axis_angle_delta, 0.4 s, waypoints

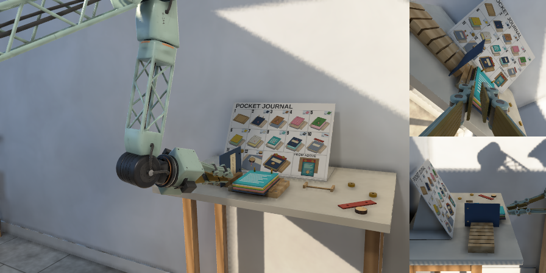R 833 -229 77, 93 -24 -29, 3 -73 68, 13. Base. Camera -139 -732 423, 85 50 -19, 50 -87 -4

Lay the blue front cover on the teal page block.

position: 0.8 4.2 0.5; rotation: 0.99 -0.08 -0.08 36.7
base: 0.0 0.0 0.0
